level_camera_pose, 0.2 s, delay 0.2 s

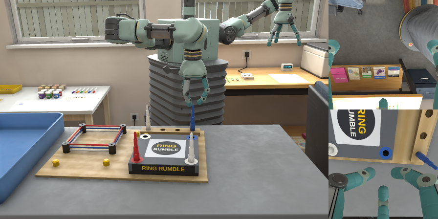R 93 332 996, 0 100 -1, 53 1 85, 30, tips 0 -23 147, 20 11 147, -20 12 147. L 576 200 1487, -1 100 0, -88 -1 -47, 142, tips 0 82 147, 71 -41 147, -71 -41 147. Base. Camera 528, -1 34 94, 100 2 0
R523583499500600499553501585030t500500500i500500500m500500500 L644550622499600500412499453142t500500500i500500500m500500500 B500500500

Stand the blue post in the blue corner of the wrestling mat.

R526585524499600500571500570030 L644550622499600500411499454142
